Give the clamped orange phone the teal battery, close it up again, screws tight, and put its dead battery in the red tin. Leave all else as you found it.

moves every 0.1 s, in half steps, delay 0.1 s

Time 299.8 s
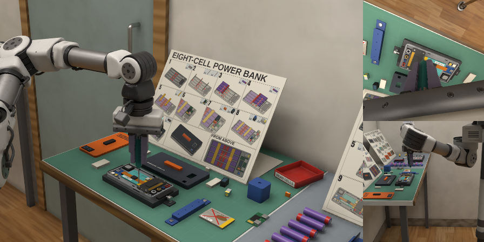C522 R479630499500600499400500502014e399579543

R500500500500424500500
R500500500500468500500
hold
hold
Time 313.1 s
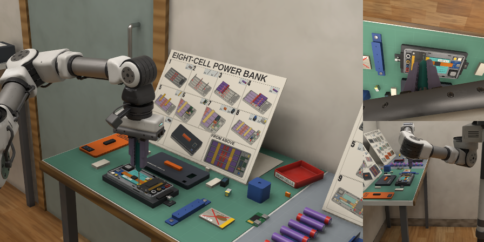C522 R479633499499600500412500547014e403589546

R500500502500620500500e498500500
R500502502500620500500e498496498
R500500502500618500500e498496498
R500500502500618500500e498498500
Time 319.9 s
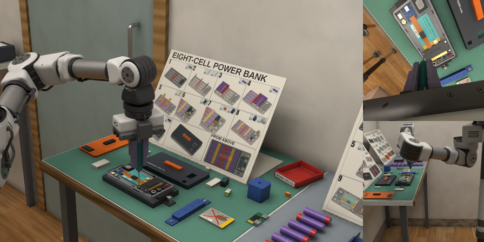C522 R479633500499600499593501538014e403590546

R502502500500626500500e504508502
R502502500500618500500e502496498
R500502500500578500500
R500502500500534500500
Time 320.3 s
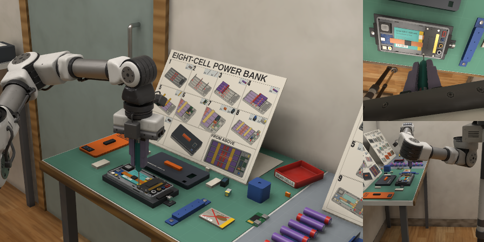C522 R479633500500600499589500455014e403590546

hold
hold
R500498500500490500500
R500494500500482500500
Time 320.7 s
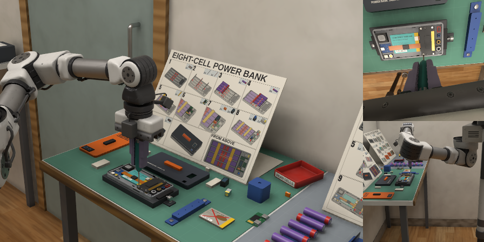C522 R479633500500600499582500442014e402590546

R500486500500484500500
R500480500500486500500
R502486498500450500500
R504494496500406500500e489444482
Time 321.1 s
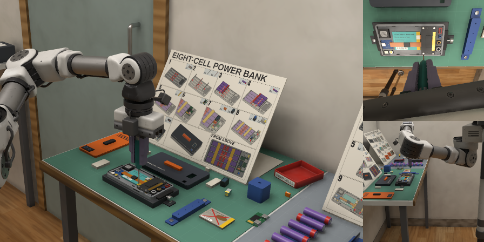C522 R479630500500600499587500451014e402588546

R504500494500378502500e491448482
R504500494500374500500e497468488
R504502494500374500500e504492496
R504500494500374500500e506496498
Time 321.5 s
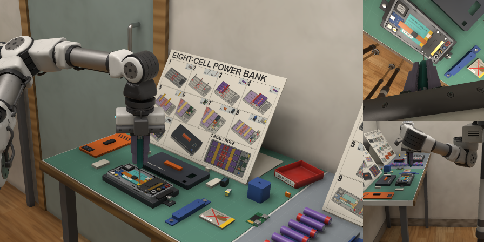C522 R480630499499600499597501523014e401579542

R506500494500374500500e508500500
R506500494500374500500e510506502
R506500494500374500500e510506502
R506500492500372500500e508500500
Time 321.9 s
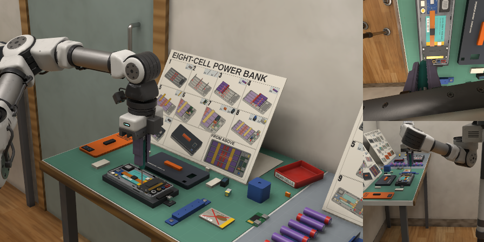C522 R481630498499600499544501590014e402579542

R506500492502372500500e510496498
R506500492502374500500e508498500
R506500494500374500500e508500500
R506500494500372500500e510506502
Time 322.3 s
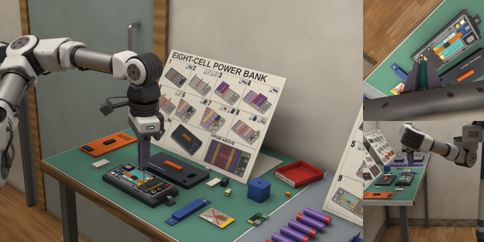C522 R482630496499600499458500591014e404578542

R506500494500372500500e512508502
R506500494500382500500e510504500
R504500496500424500500
R502500498500468500500
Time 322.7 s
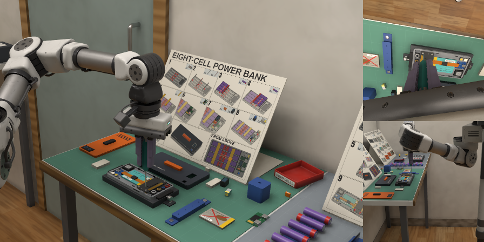C522 R483630495499600499404500526014e406579543

hold
hold
R500506500500514500500
R500512500500524500500
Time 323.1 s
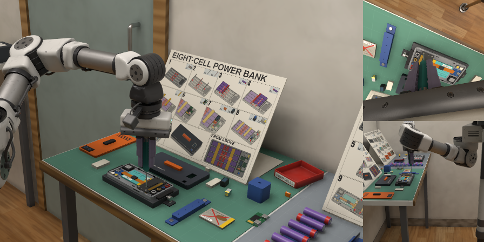C522 R484630495500600499401500512014e407578542

R500514500500520500500
R498510502500512500500
R498504502500526500500e506520506
R498504502500550500500
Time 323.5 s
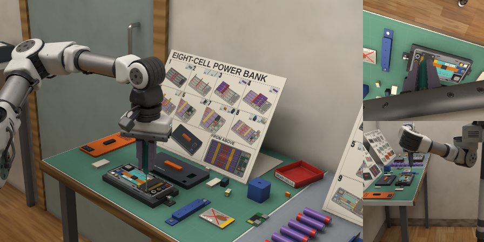C522 R484632495500600499403500525014e407581543

R500504500500582500500
R500502500500606500500
R500502500500622500500e510526506
R500502502500626500500e506518504
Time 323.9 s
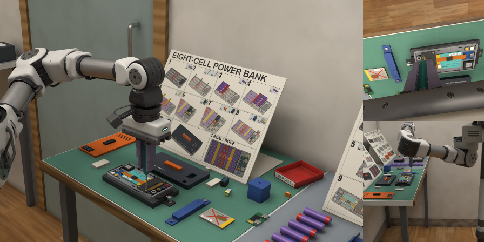C522 R483632495500600499428500569014e409588545

R500502502500626500500e498500500
R500502502500624500500e498500500
R500502502500624500500e496498500
R500502502500624500500e500506502
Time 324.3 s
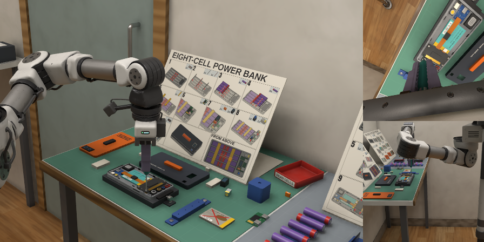C522 R483632495499600499507501600014e410589546

R500502502500624500500e500500500
R500502502500626500500e500496498
R502502500500626500500e502500500
R502502500502624500500e502500500
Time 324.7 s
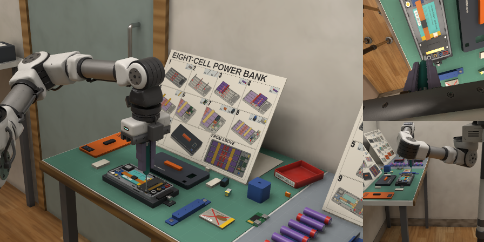C522 R483632495500600499581501559014e409589546

R502502500502624500500e504502500
R502502500500624500500e498494498
R502502500500624500500e504504500
R502502500500624500500e500498500
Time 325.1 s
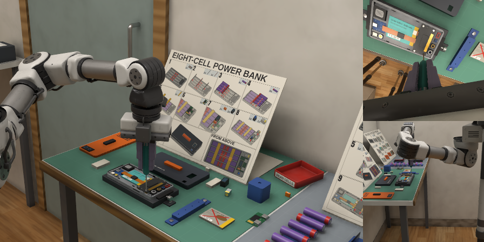C522 R484632495499600499597500476014e410589546

R500502500500626500500e504504500
R500502500500626500500e500496498
R500502500500626500500e506512502
R500500500500614500500
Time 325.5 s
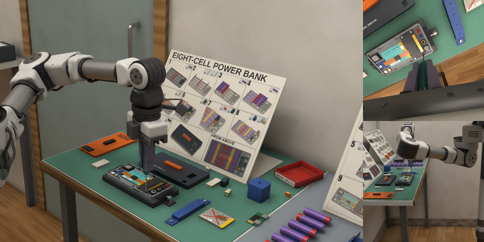C522 R484632495499600499544500410014e410590546

R500496500500566500500e502502500
R500492500500506500500e486462491
R500490500502444500500e481438485
R500492500502402500500e487454487
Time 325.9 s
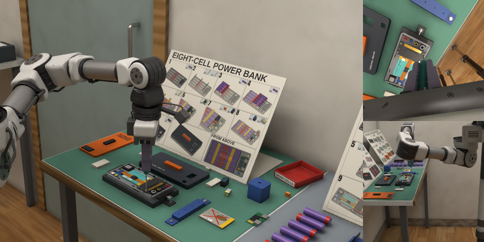C522 R484632495499600499497499400014e410589545

R500496500500380500500
R500498500498376500500e488476492
R500498502500376500500e490480494
R498500502500376500500e498500500
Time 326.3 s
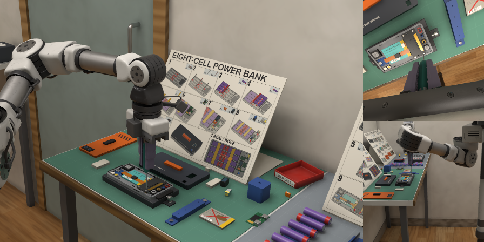C522 R484631495499600499567500426014e407580543

R498500500500374500500e496496500
R498500500500376500500e498502502
R498498500500376500500e498498500
R500500500500376500500e498498500
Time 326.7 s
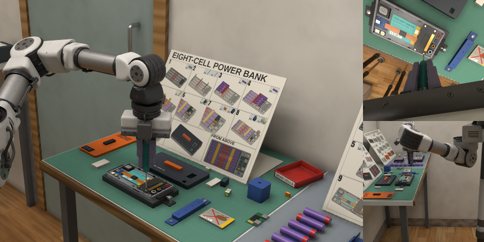C522 R484631496499600499600501503014e407579543

R500500498500374500500e500504502
R500500498500374500500e500502500
R500498498500376500500e498500500
R498498500500376500500e498500500
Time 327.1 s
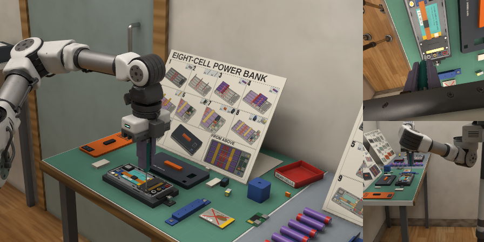C522 R484631495499600499562501579014e407580543

R498498500500376500500e500500500
R500500500500376500500e502506502
R500500498502374500500e502500500
R502500498502374500500e502494498
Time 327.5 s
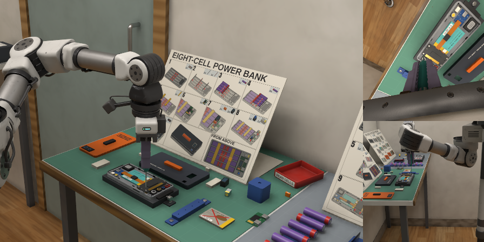C522 R483630495499600499480501598014e406580543

R500498498500376500500e498486494
R500498500500376500500e500500500
R500500500500376500500e504508502
R502500500500382500500e504506502
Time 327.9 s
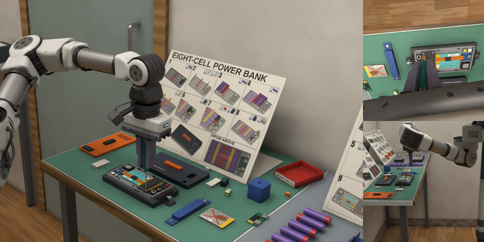C522 R483630495499600499412500548014e406579542

R502500500500424500500
R500498500500468500500
hold
R500500500
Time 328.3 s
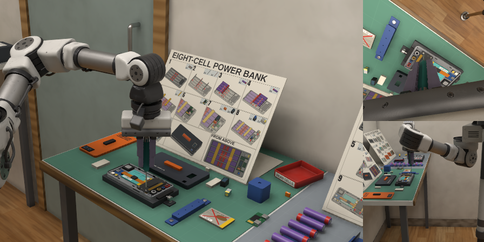C522 R484630495499600499400499494014e407579542

hold
R500504500
R500508500500504500500
R500512500
R500512500
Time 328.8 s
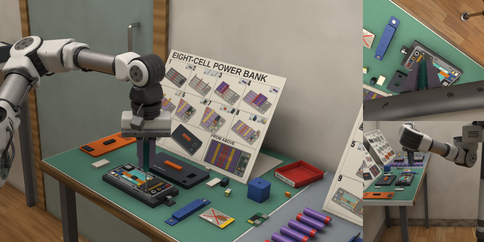C522 R484631495499600499400499494014e407579542

R500508500500514500500
R500504500500536500500
R500502500500566500500e511538512
R500502500500596500500
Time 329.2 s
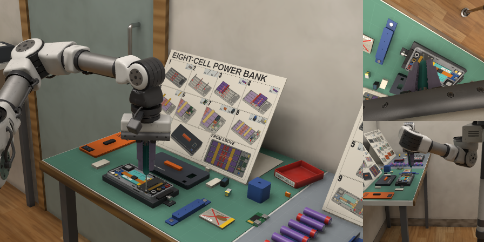C522 R484632495500600500400500506014e407581543

R500502500500616500500
R500502500500624500500e508524506
R500502502498626500500e500514504
R500502502498626500500e496500500
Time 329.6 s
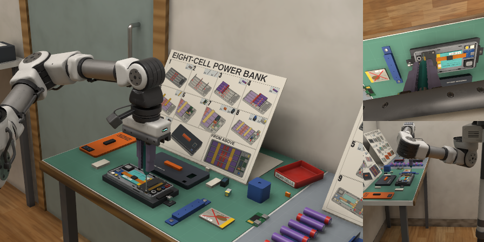C522 R484632495499600500431500572014e410589545

R500502502500624500500e500508502
R500502502500624500500e500500500
R500502502500624500500e498498500
R500502502500624500500e498500500
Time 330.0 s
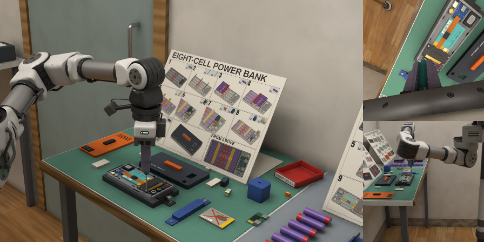C522 R483632495499600499511501599014e410590546

R500502500500624500500e502502500
R502502500500626500500e502506502
R502502500500626500500e500492498
R502502500500624500500e504504500
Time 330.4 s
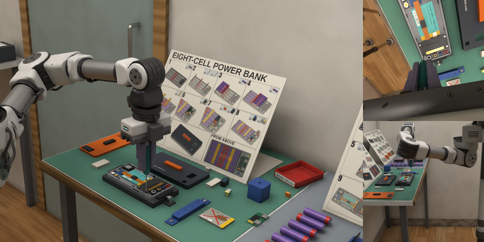C522 R484633495499600499583501556014e410590546

R500502500500624500500e498498500
R502502500500626500500e502506502
R502502500500626500500e498496500
R502502500500624500500e502506502
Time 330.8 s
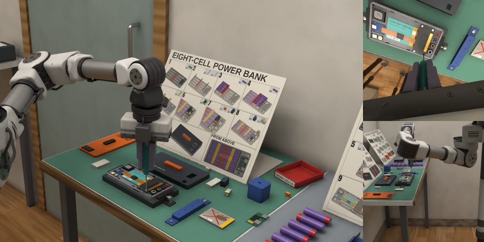C522 R484633495499600499596500472014e410590546

R500502500500624500500e498498500
R500502500500624500500e498498500
R500500500500594500500e494482496
R500496500500538500500
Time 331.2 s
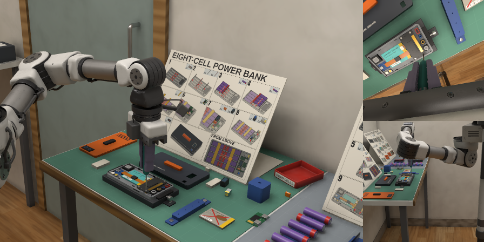C522 R484633495499600499531499405014e410589545

R500492500500474500500
R500490500500420500500e492470490
R500492500500388500500e487460487
R500496500500376500500e489464488
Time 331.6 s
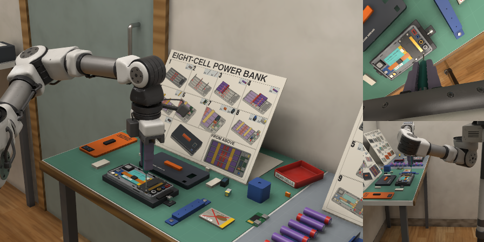C522 R484631495499600499546500411014e408584544

R500498500500376500500e492478494
R498500502500376500500e498496498
R498500500500376500500e496494498
R498500500500374500500e498502500
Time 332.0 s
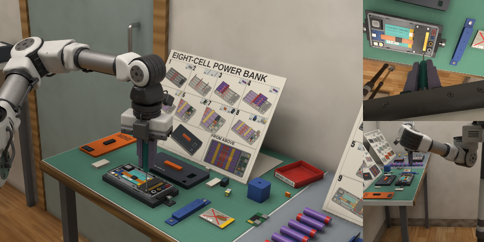C522 R484631495499600499597500478014e407580543

R498498500500374500500e502506502
R500500500500376500500e500502502
R500500498500376500500e500502502
R498500498500376500500e496494498
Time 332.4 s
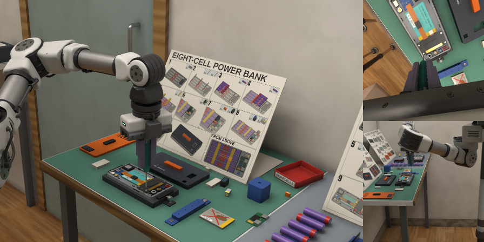C522 R484631496499600499580501560014e407580543

R500498498500376500500e498500500
R500498500500376500500e498496498
R500500498500374500500e500500500
R500500500500374500500e502504502
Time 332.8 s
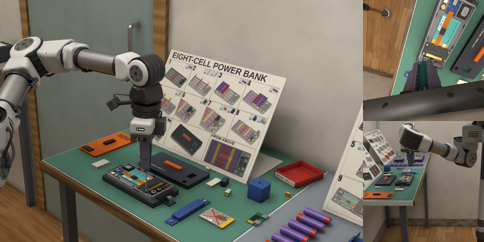C522 R483631495499600499505501600014e406579543

R500498498500376500500e502500500
R502498500500376500500e502498498
R500500500502376500500e500494498
R502500500500374500500e504506502
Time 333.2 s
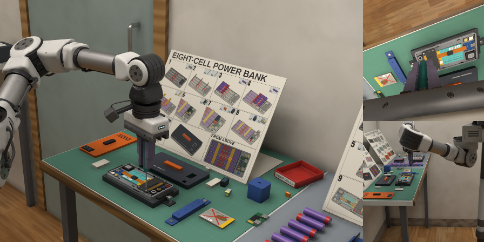C522 R484630495500600499427500568014e406579542

R502500498500374500500e502500500
R502498500500376500500e502500500
R500498500500402502500
R500500500500448500500e498494498
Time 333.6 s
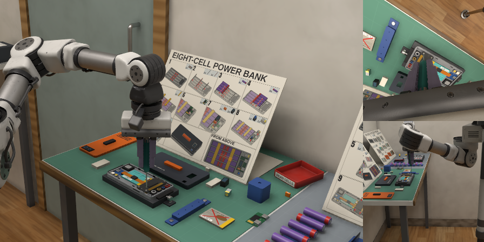C522 R484630495500600500401500488014e407579542

R500500500500484500500
hold
hold
R500506500500500500500
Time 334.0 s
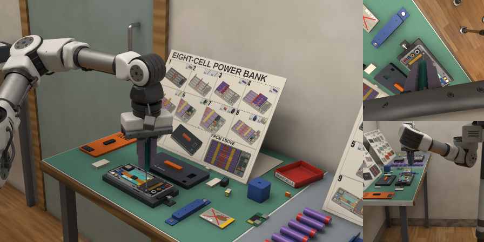C522 R484630495499600499406499465014e407578542

R500512500500498500500
R500514500
R500510500500502500500
R498506500500524500500
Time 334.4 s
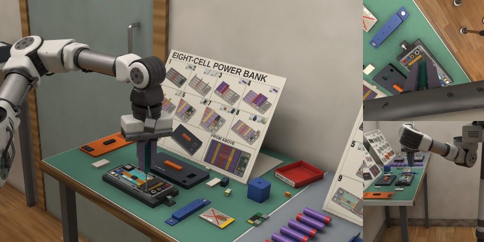C522 R484632495499600499407499464014e407579542

R500504500500550500500
R500502500500582500500
R500502500500606500500e515554517
R498502500500620500500
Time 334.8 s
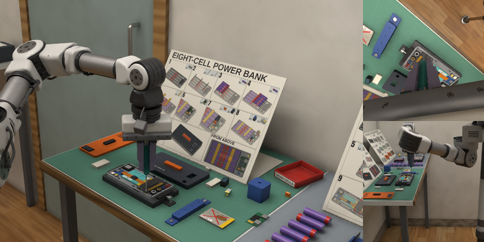C522 R484633495499600500400499505014e409585545

R498502500498624500500e508532508
R500502502498624500500e500514504
R500502502500624500500e496496500
R500502502500624500500e502504500
